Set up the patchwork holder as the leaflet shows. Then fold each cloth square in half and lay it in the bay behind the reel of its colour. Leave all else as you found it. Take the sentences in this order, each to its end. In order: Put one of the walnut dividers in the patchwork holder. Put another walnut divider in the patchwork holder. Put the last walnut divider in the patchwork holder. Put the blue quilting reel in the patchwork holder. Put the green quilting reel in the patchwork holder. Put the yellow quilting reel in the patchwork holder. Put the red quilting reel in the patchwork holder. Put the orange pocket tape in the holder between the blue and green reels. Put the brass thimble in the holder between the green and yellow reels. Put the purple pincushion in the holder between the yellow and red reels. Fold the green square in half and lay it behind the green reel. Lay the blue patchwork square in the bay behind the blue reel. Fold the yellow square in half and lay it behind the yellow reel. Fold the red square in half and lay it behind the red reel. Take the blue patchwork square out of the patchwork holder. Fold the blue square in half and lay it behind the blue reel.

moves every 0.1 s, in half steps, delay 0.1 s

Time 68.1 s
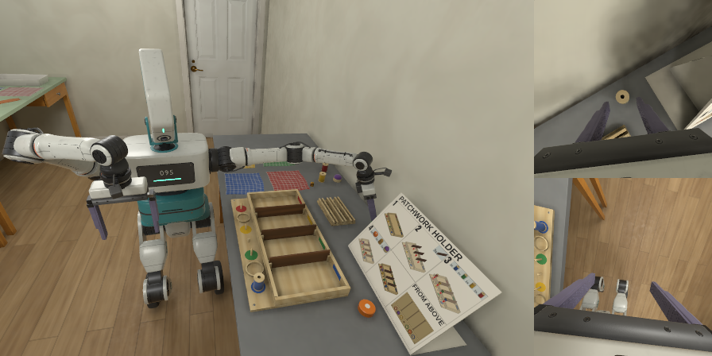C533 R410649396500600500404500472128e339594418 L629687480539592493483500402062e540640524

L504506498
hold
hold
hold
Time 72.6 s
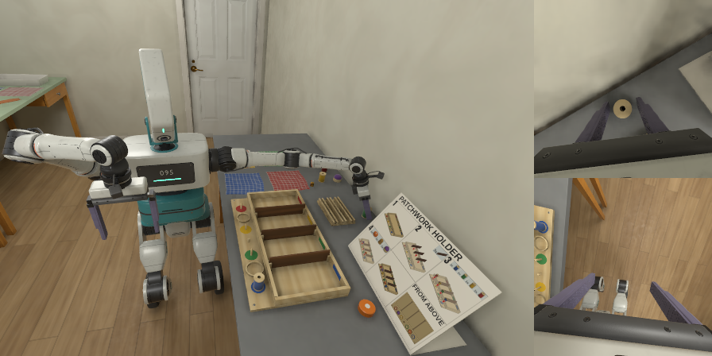C533 R410649396500600500404500472128e339594418 L633701499540591493482500402062e538652533

hold
L500500500
L500500500500500500460
L500500500500500500460
L500500500500500500460
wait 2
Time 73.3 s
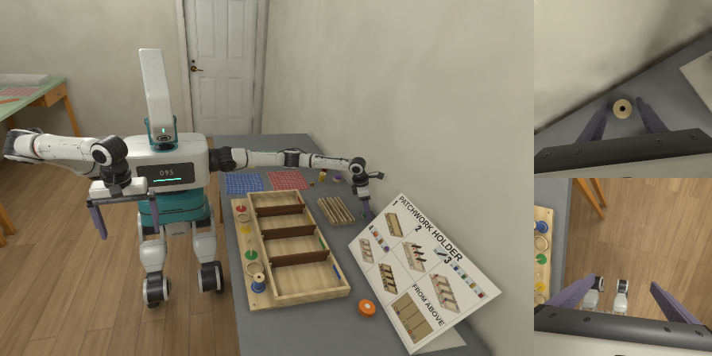C533 R410649396500600500404500472128e339594418 L633701499540591493482500402062e538652533

L500500500500500500460
hold
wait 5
L500478500
L499456498
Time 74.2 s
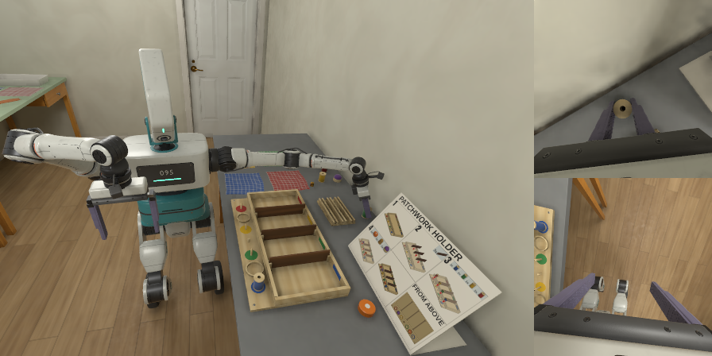C533 R410649396500600500404500472128e339594418 L633701499540591493482500402035e538652533

L493440494
L486438489
L468446473
L451458459
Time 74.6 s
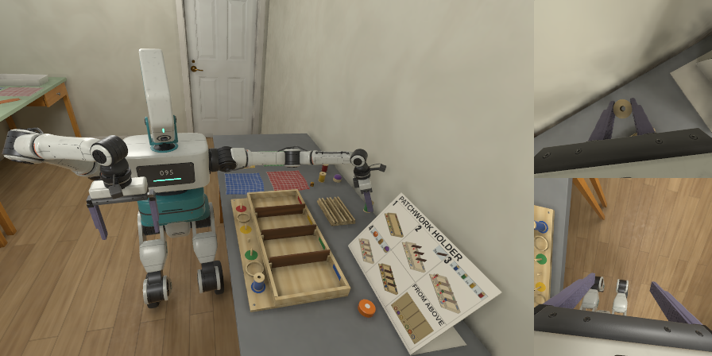C533 R410648396500600500404500472128e339594418 L630688496540591492482500402035e538650532

L439470451
L433474444
L433476444
L433476444
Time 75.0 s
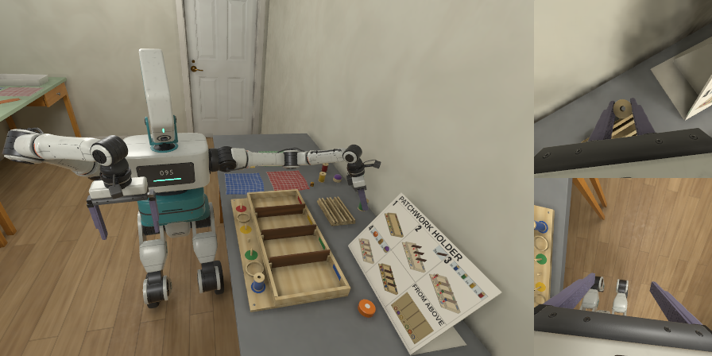C533 R410648396500600500404500472128e339594418 L619682487541591493483500402035e537653533

L434480442
L435484439
L436490436501502502500
L437494434
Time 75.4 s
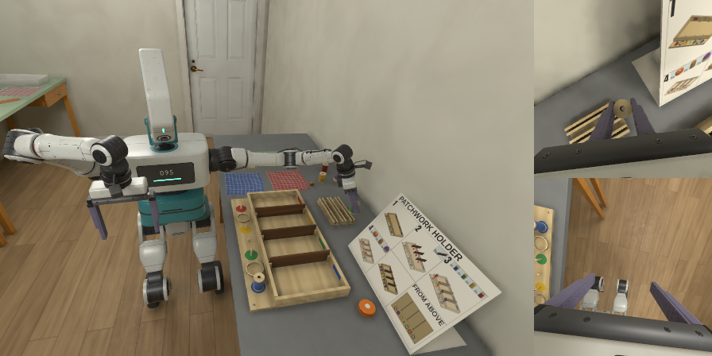C533 R410649396500600500404500472128e339594418 L604677475541591493483500401035e538652532

L439500433499504503500
L439500433
L438500431498504501500
L438500431
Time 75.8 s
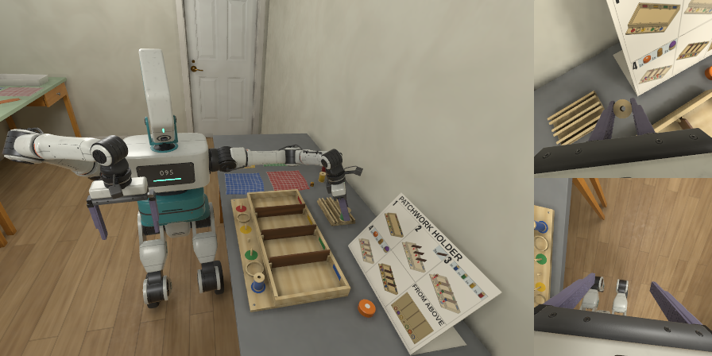C533 R410649396500600500404500472128e339594418 L591676460540591493481500402035e539646529

L439500433e505456467
L439500433499504503500e503460463
L439502433
L437500438
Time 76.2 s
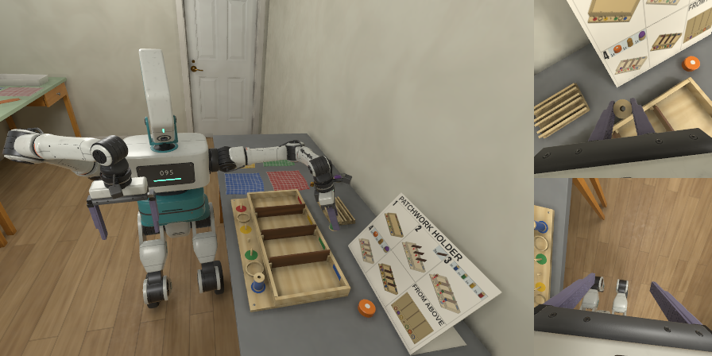C533 R410649396500600500404500472128e339595419 L575676444540591492479500402035e540634520

L429500455500498500500
L421502470500496500500
L417502480498492501500
L413502486498490501500e497480473
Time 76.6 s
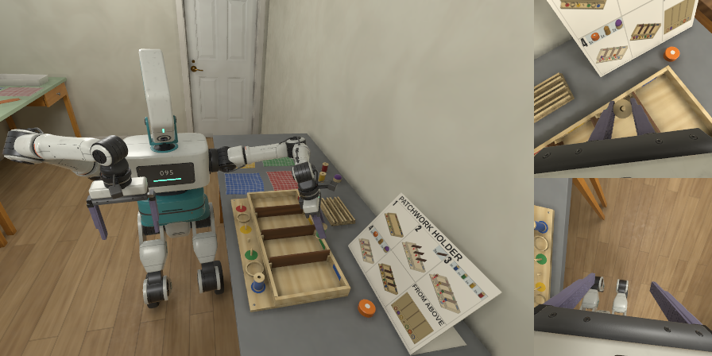C533 R410648396500600500404500472128e339595419 L561676435540591492480500402035e539628514

L410502490501490502500e494476468
L411502492501490502500e490468463
L413502491501490502500e488468459
L413502491501490502500e486468454
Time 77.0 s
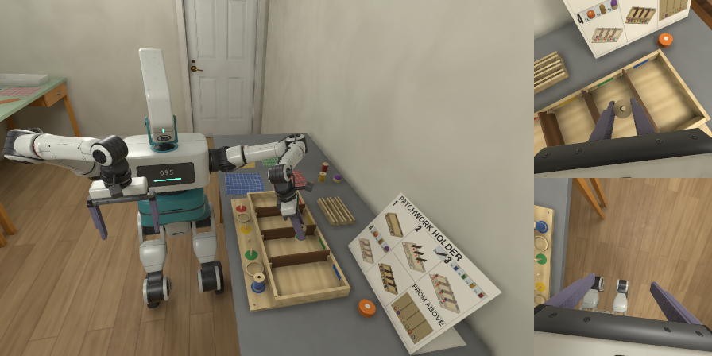C533 R410649396500600500404500472128e339594418 L541677433541591495488500401035e537622507

L412502489500490500500e480462450
L410502490498490501500e469448450
L410502490499488503500
L413502491499488503500
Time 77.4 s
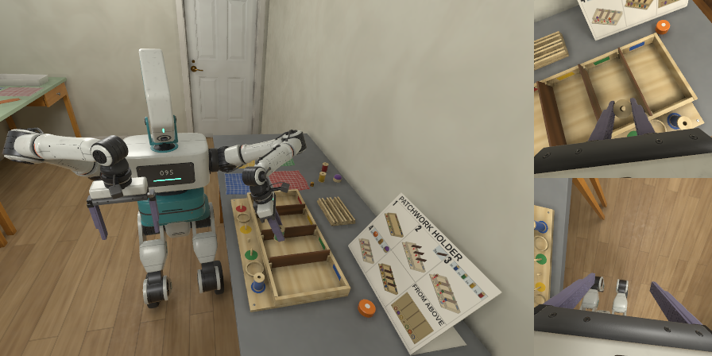C533 R410649396500600500404500472128e339594418 L522677431541591498496500400035e533612496

L417510491501490502500
L426516491501492502500
L449530494
L472542497498498501500
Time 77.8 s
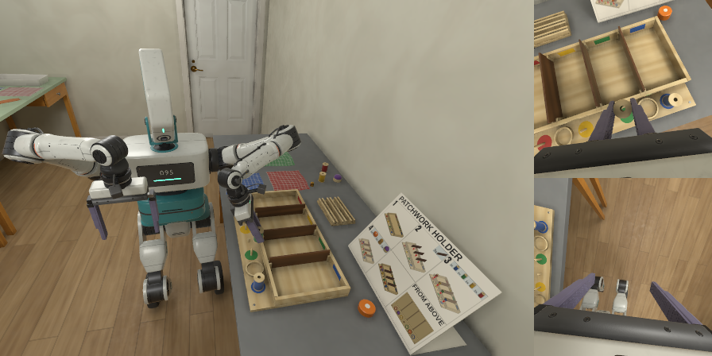C533 R410649396500600500404500472128e339594418 L504679429541591502504500400035e524604484

L490542498498498501500e503516481
L497534499
L500518500
hold
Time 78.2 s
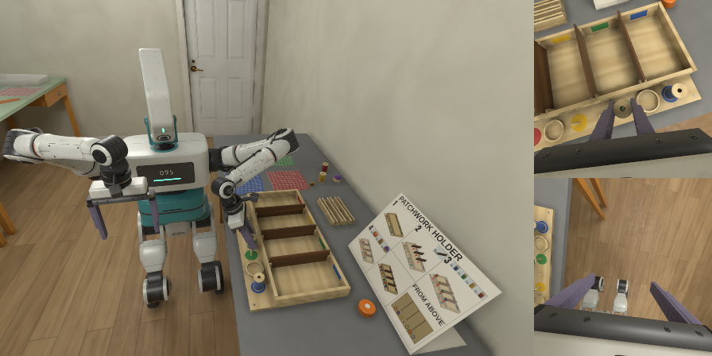C533 R410648396500600500404500472128e339594418 L500688429541591502505500400035e523606479

hold
L502502499
L502504499
L502506499
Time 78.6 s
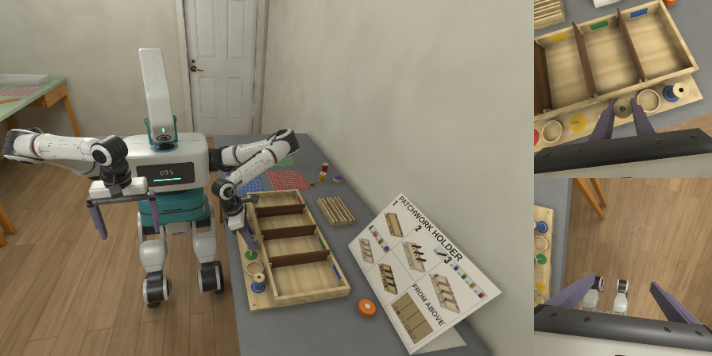C533 R410649396500600500404500472128e339594418 L500689429541591502505500400035e523607479

L502508499
L500510500
L500510500
L500510500
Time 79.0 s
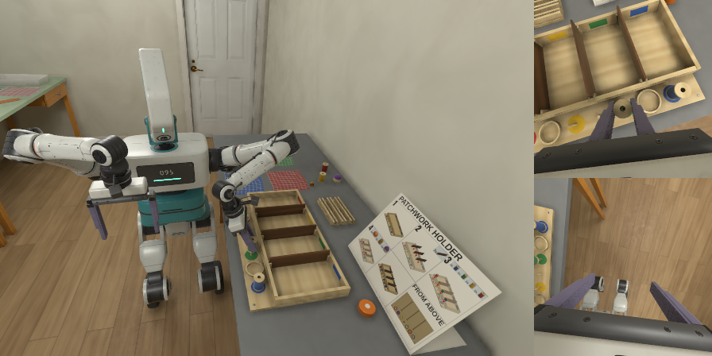C533 R410649396500600500404500472128e339594418 L500691429541591502505500400035e523607478

L500510500
hold
hold
hold
L500508500
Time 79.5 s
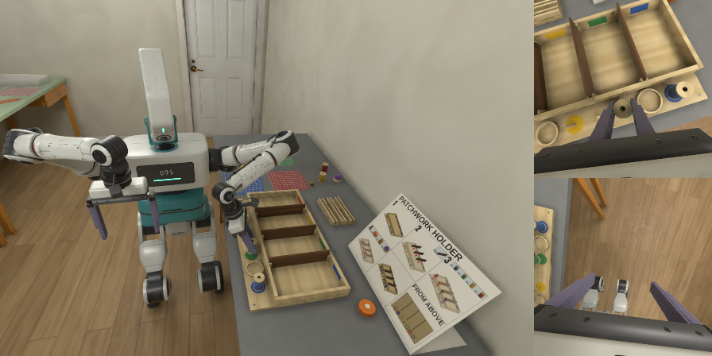C533 R410649396500600500404500472128e339594418 L500692429541591502505500400035e523608478

L500516500
L500518500
L500518500
L500516500
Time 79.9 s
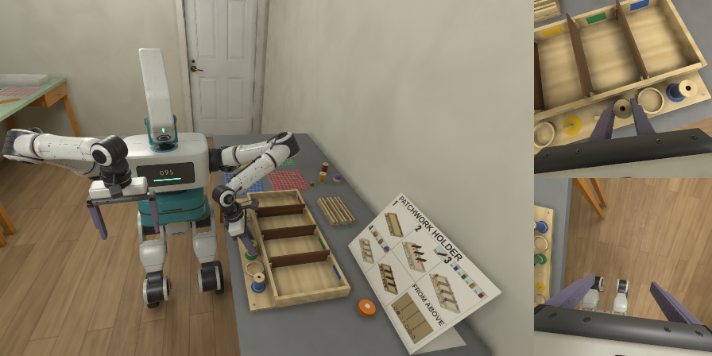C533 R410649396500600500404500472128e339594418 L500695429541591502505500400035e523609477

L499514498
L499512498
L500510500
hold
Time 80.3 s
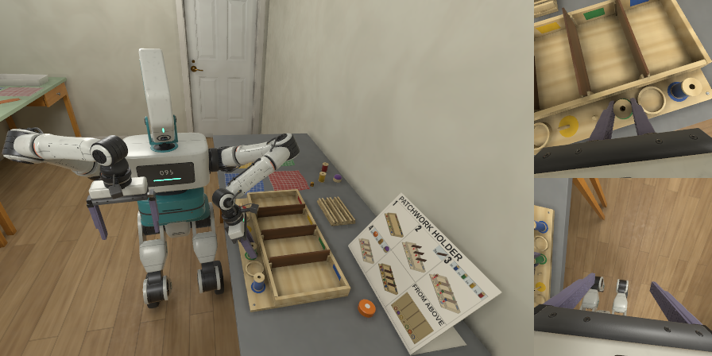C533 R410648396500600500404500472128e339594418 L500698428541591502505500400035e523610476

hold
L501504502
L501502502500500500517
L501500502
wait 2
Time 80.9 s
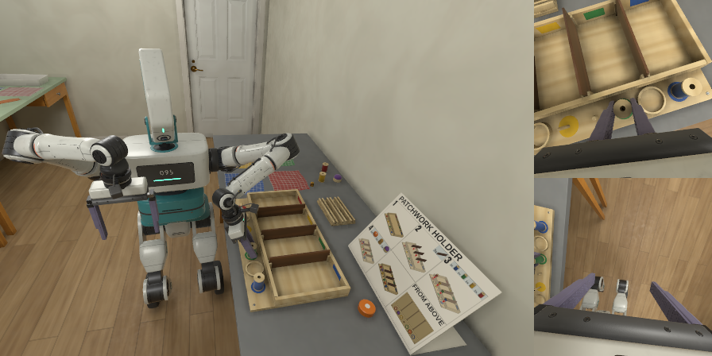C533 R410649396500600500404500472128e339594418 L500698428541591502505500400045e523610476

hold
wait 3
L500488500
L500472500e501496508
L500458500
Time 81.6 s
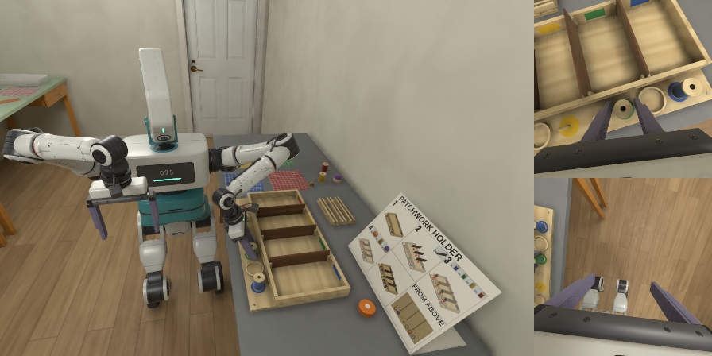C533 R410649396500600500404500472128e339594418 L500697429541591502505500400052e523609476

L499450498
L499446498
L500448500
L500462500
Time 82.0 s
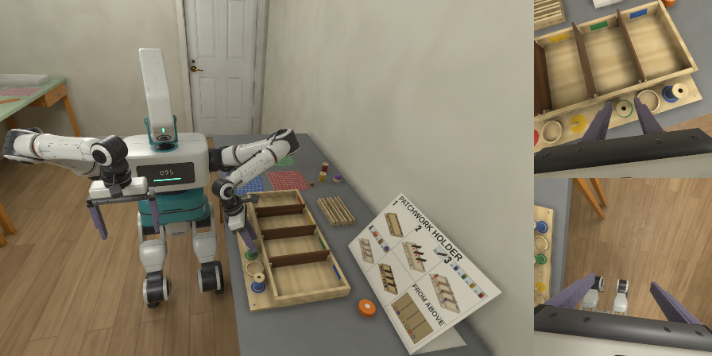C533 R410649396500600500404500472128e339594418 L500685428541591502505499400052e523605481

L500476500
L500488500
hold
hold
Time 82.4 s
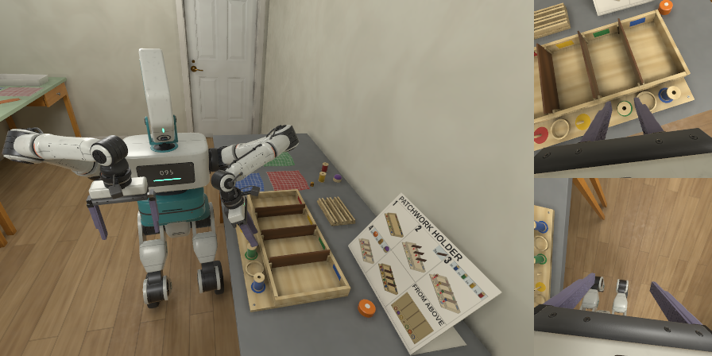C533 R410649396500600500404500472128e339594418 L500681428541591502505500400052e522603482

hold
B497500500
B487500500
B472500500
L498498505500500500500 B458500500
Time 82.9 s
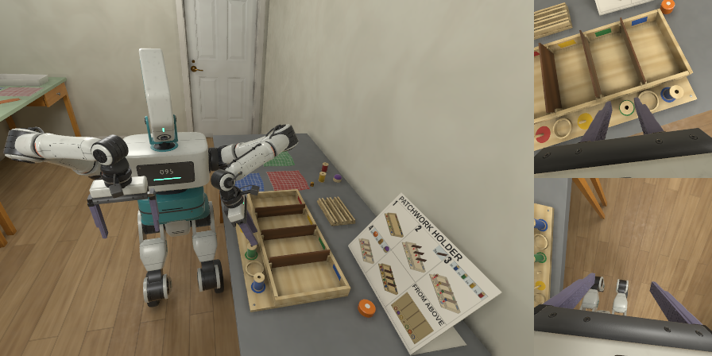C533 R408649401500600501404500472128e338594424 L499681434541591502505500400052e521603487

B448500500
B443500500
L500500500 B442500499
B446500499
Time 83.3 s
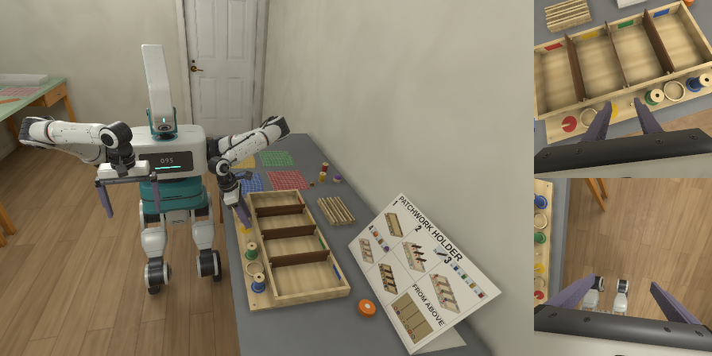C533 R401648425500600500404500472128e331594447 L492681457541591502505500400052e514603510

B454500500
B465500500
B479500500
hold
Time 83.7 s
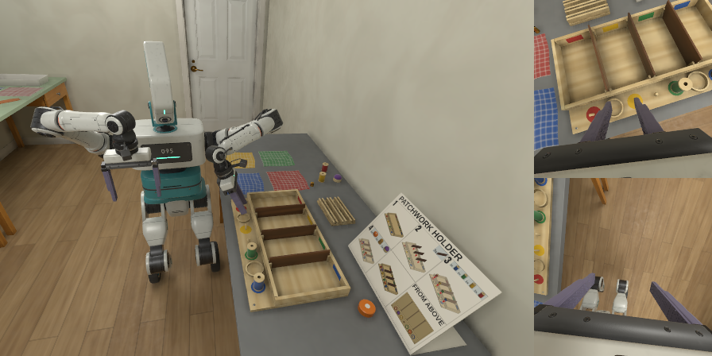C533 R397648440500600500404500472128e327594461 L487681473541591502505500400052e510603524

hold
hold
hold
hold
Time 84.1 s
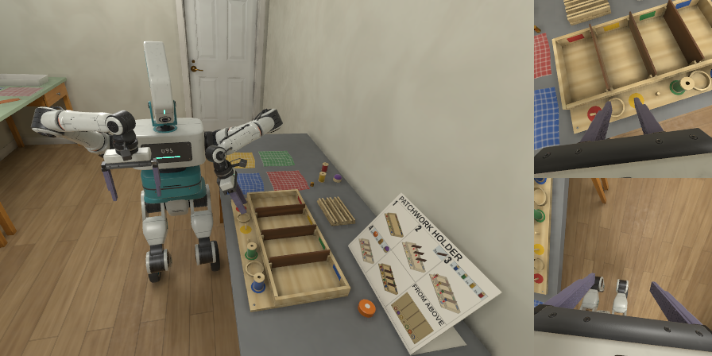C533 R397649440500600500404500472128e326594463 L487681472541591502505500400052e509603525

hold
L515500513499498503500
L531498530500498504503
L547496542499496507500
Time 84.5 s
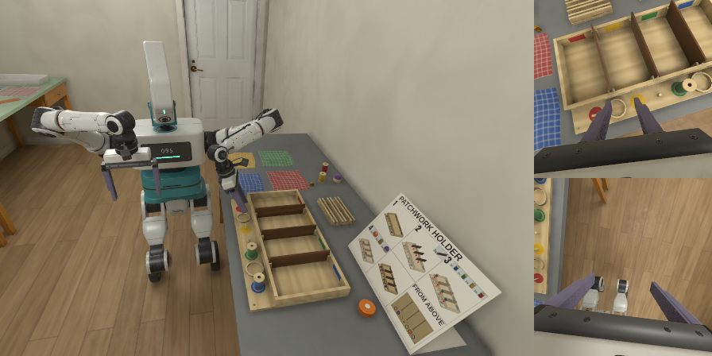C533 R396649440500600500404500472128e326594463 L489681475539592502506500400052e511604527

L555496550499494507500
L559496554500494509500
L563496557500496509500e539558588
L566496558500496509500e534572586
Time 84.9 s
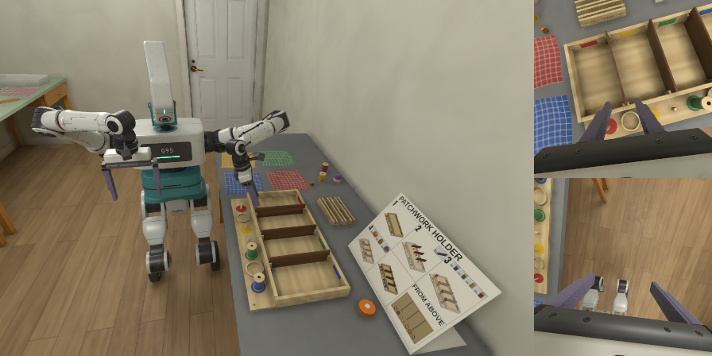C533 R397649440500600500404500472128e326594463 L502680486533594502509499400055e520611544

L565496561499494507503e525576581
L565494561501492506500e517578573
L562496555501494506500
L542498536500496504500
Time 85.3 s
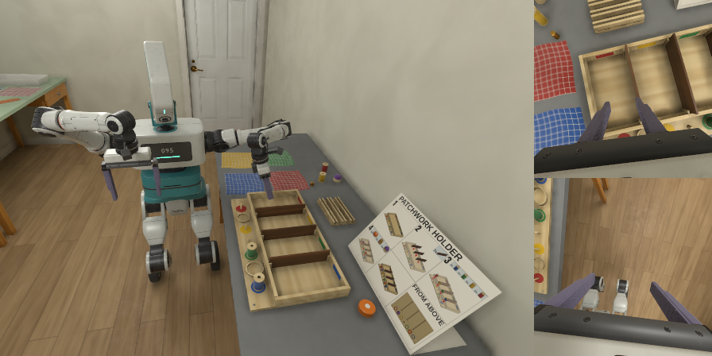C533 R397649440500600500404500472128e326594463 L516679499526596503514499401058e526628563

L519498518501498502500
L510496508
L510498508502498499500
L510500508
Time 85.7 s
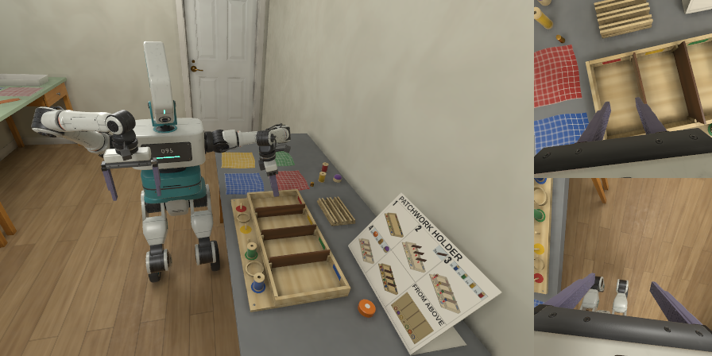C533 R396648440500600500404500472128e326594463 L521678503525597503515499401058e527636568

L510500508501500502500
L510498508
L510498508500498500500
Re500498500 L509498509e498502510
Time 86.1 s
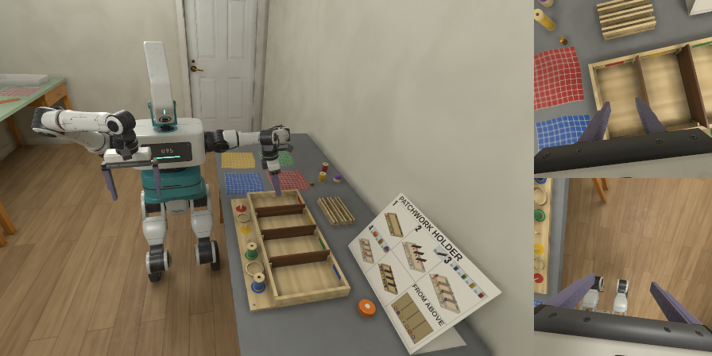C533 R397648440500600500404500472128e326594463 L523678505523597503515500401058e527639570

L508498507500498500500e498498510
Re500500500 L509498505499500503500e498498510
L510500507e496494511
L510498508e496490515
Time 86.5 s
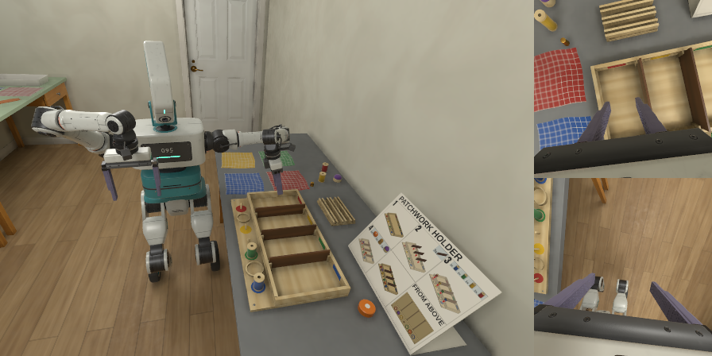C533 R397649440500600500404500472128e326594463 L525678506522597503516500401058e526639572

L512498512500498500503e493482519
L521500521500498504500e477442547
L535500535501496506500e463418565
L546496543499494507500
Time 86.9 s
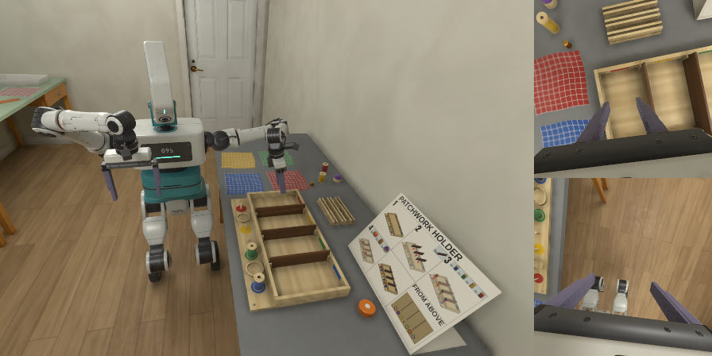C533 R397649440500600500404500472128e326594463 L530678511520598504518500402061e521628582

L553496549499496507500
L560496556499496507500
L563498562499496507500
L561502563499498507500
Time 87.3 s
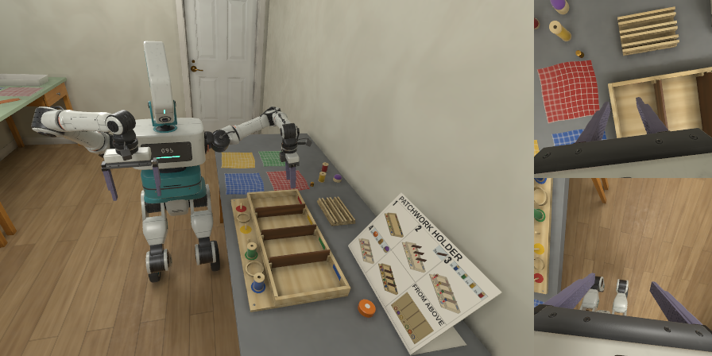C533 R397649440500600500404500472128e326594463 L541677521515599503521500402061e516622590

L559506563498498505500
L559508563500498504500
L559508563500500504500
L559508563
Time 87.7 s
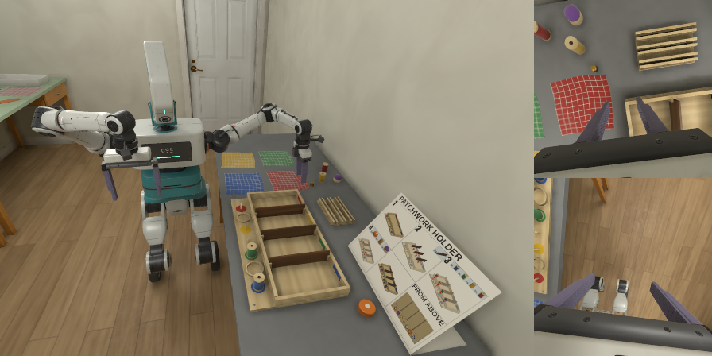C533 R397649440500600500404500472128e326594463 L556679537509600502522500402061e510620598

L560506565501500502500
L559506563500500504500
L559508563500500504500
L559508563500500504500
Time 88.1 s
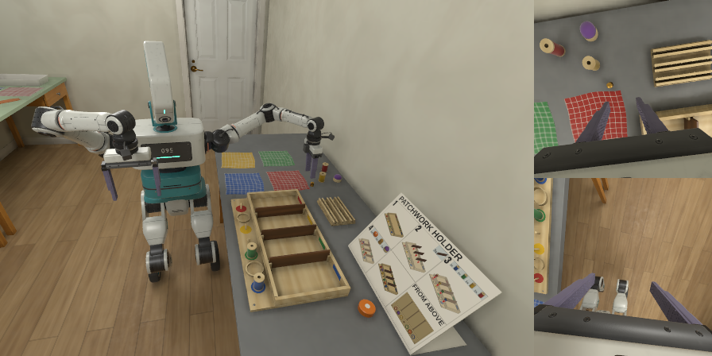C533 R397649440500600500404500472128e326594463 L570680551505600501522500402061e510621599

L559508563500500504500
L559508563
L559510563501500502500
L555512559500500504500
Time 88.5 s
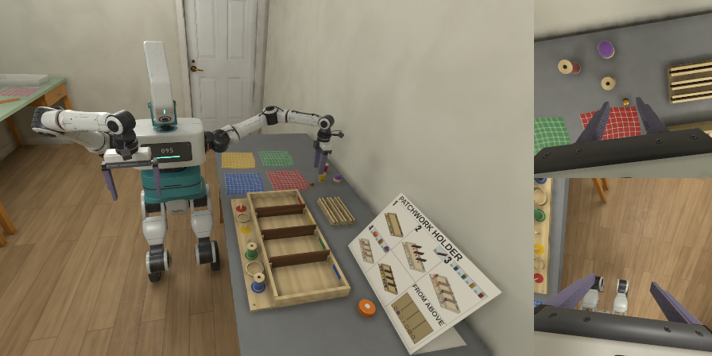C533 R397649440500600500404500472128e326594463 L581682563502600500522500402061e512623597

L543522547
L529530531
L515530515502500499500
L506528504
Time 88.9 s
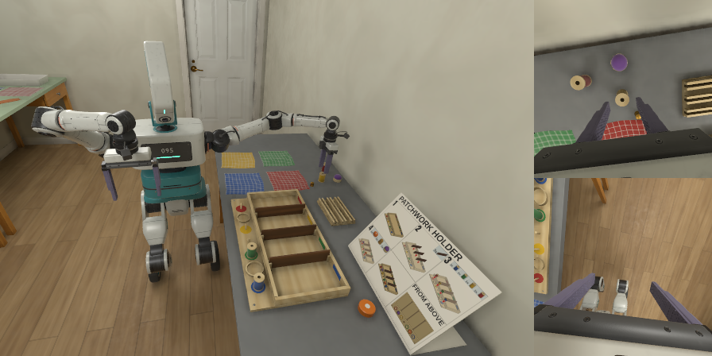C533 R397648440500600500404500472128e326594463 L590688572500600500521500402061e517628591

L502518499
hold
hold
hold
L500508500
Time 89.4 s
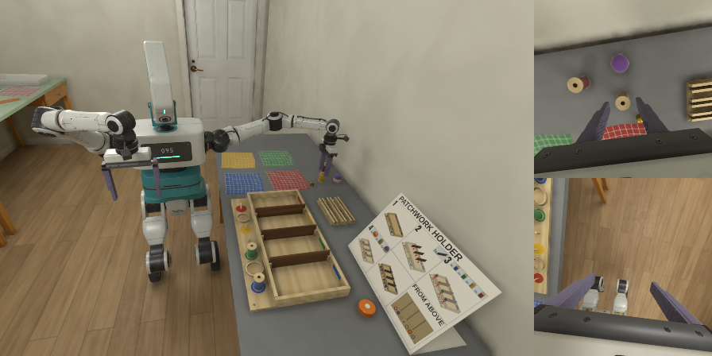C533 R397648440500600500404500472128e326594463 L590690572500600500522500402061e517629591

L500518500
L500526500
L500532500
L500536500
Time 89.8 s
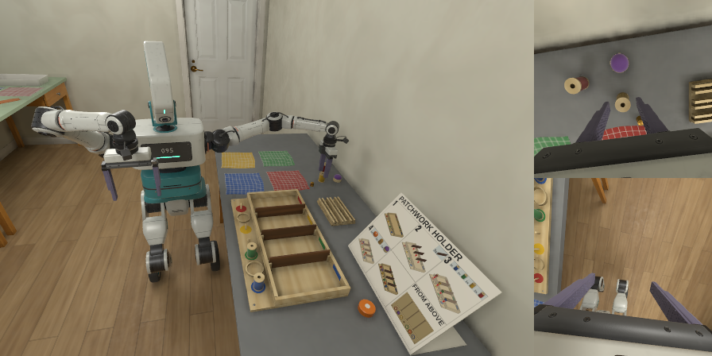C533 R397649440500600500404500472128e326594463 L590694572500600500522500402061e517629592

L499534498
L498526501
L500516500
L500506500
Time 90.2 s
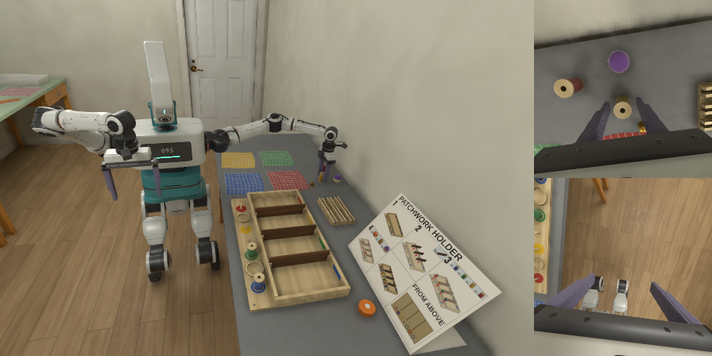C533 R397649440500600500404500472128e326594463 L590701572500600500521500402061e517631592

hold
L500500500
hold
L500500500500500500460
L500500500500500500460
L500500500500500500460
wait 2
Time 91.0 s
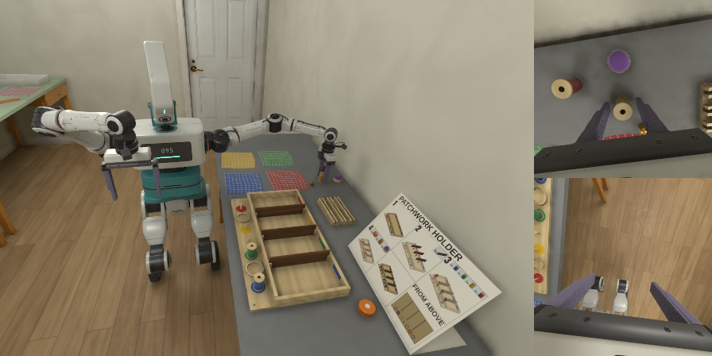C533 R397649440500600500404500472128e326594463 L590702572500600500521500402061e517631592

L500500500500500500460
hold
hold
L500478500
L499456498
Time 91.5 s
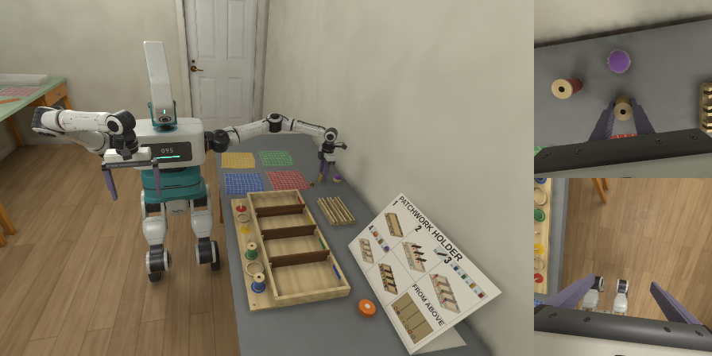C533 R397649440500600500404500472128e326594463 L590702572500600500522500402035e517631592

L495442494
L491440484
L479452463
L468468442
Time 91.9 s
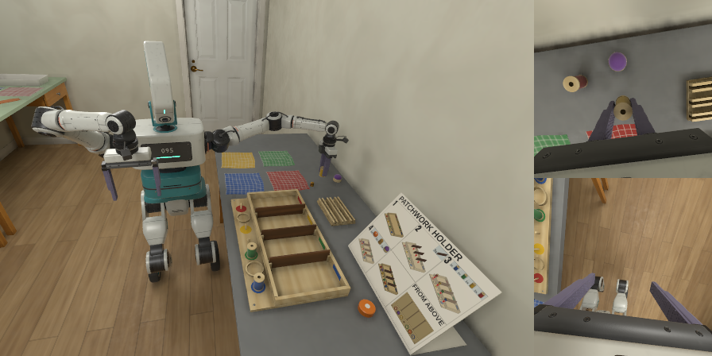C533 R397649440500600500404500472128e326594463 L589690570500600500522500402035e517628592

L461478428
L459484424
L459486422
L458486420
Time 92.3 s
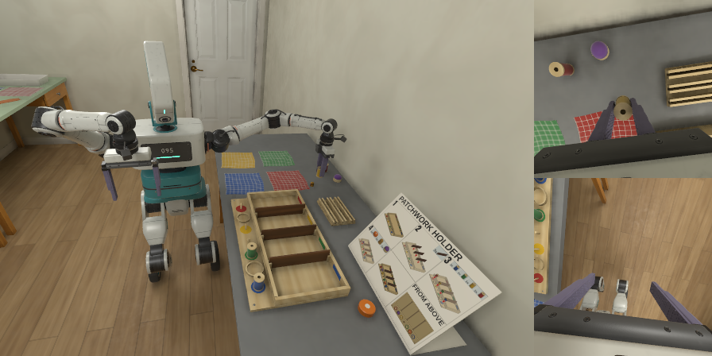C533 R397649440500600500404500472128e326594463 L580684554501600501522501402035e516626592

L458486420
L459486422
L459486422
L458486420
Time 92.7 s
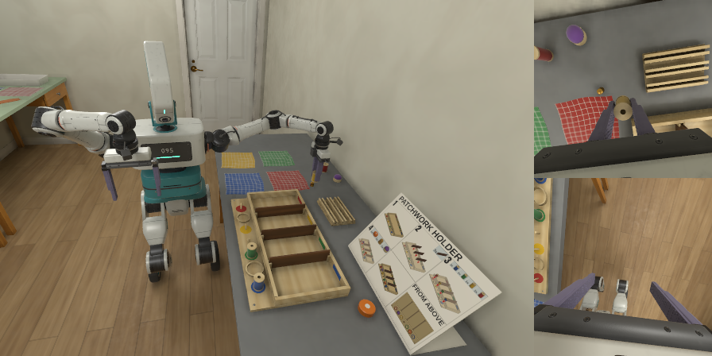C533 R397649440500600500404500472128e326594463 L571681539501600501522501402035e518627590

L453488425
L448490429e512500473
L443494436e504476479
L437498438e499466483
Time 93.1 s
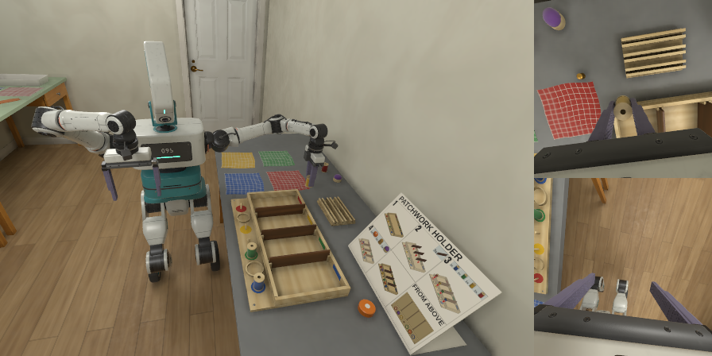C533 R397649440500600500404500472128e326594463 L559678520501600501522501402035e521628582

L433498438e501478482
L432500441e501476478
L432500441e501476473
L432500441e502474466
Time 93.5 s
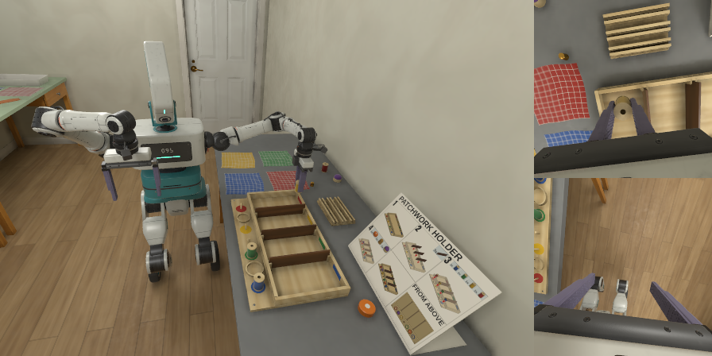C533 R397649440500600500404500472128e326594463 L546678509501600501522501402035e521623578

L432500441
L432500441
L431500439
L431498439e491460451
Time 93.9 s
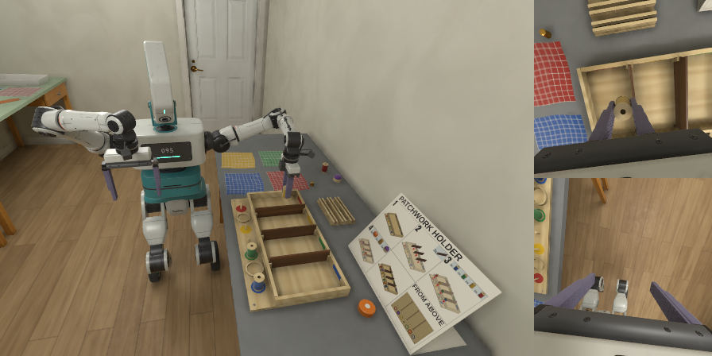C533 R397648440500600500404500472128e326594463 L529679495501600501522501402035e520613567

L432498441
L432500441
L432500441
L431498439
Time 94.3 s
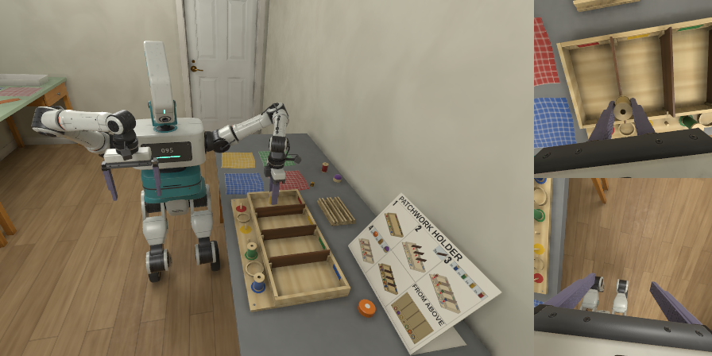C533 R397648440500600500404500472128e326594463 L515679483501600501522501402035e518606558

L433498438
L434500440
L438506445e477484438
L445512450e491504445
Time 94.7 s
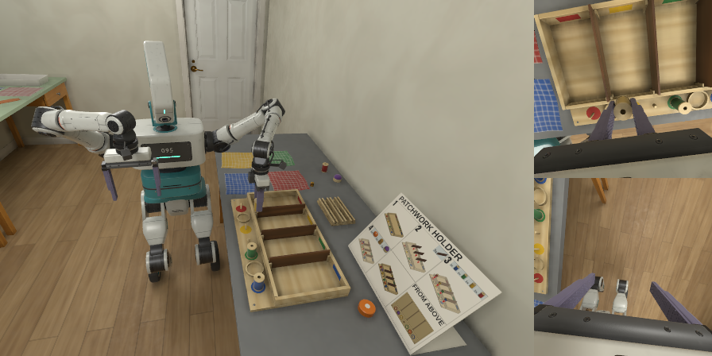C533 R397649440500600500404500472128e326594463 L500679471500600501521501402035e511598543

L462528464e505522458
L481540482e513528475
L492540493e512524488
L498532496
